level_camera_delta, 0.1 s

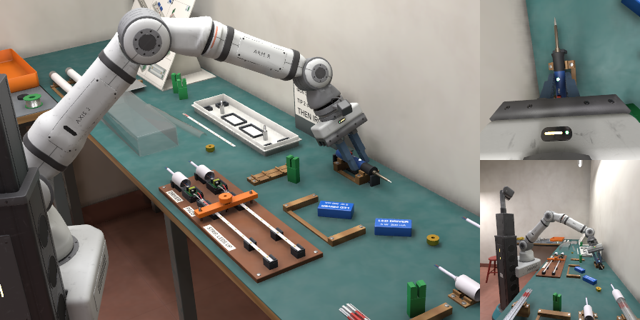R 206 723 1448, 41 90 -16, -84 31 -46, 21. Base. Camera 761, -4 43 90, 100 8 0

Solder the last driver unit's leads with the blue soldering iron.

R500488501500500500480 B500500500
